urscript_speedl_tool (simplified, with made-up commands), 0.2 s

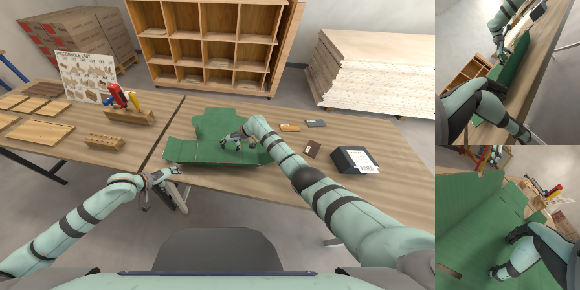R 65 595 456, -1 100 1, -98 -1 22, 59, tips 12 2 104, 17 73 105, 3 74 105. L -188 564 262, 13 98 16, -62 21 -76, 78, tips 14 9 104, 17 -88 105, 3 -75 106. Base. Head 0 49. Camera 609, 0 78 63, 100 0 0

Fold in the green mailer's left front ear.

right: speedl(in_tool([0.000, 0.000, 0.000, 0.00, 0.00, 0.00]), a=5)
right: rq_move(73)
right: set_thumb([0.000, 0.000, 0.000])
right: set_index([0.000, 0.000, 0.000])
right: set_middle([0.000, 0.000, 0.000])
left: speedl(in_tool([0.000, 0.000, 0.000, 0.00, 0.00, 0.00]), a=5)
left: rq_move(0)
left: set_thumb([-0.005, 0.001, -0.002])
left: set_index([0.000, 0.000, 0.000])
left: set_middle([-0.002, -0.017, -0.006])
set_base([0.000, 0.000, 0.00])
set_head([0.00, 0.00])
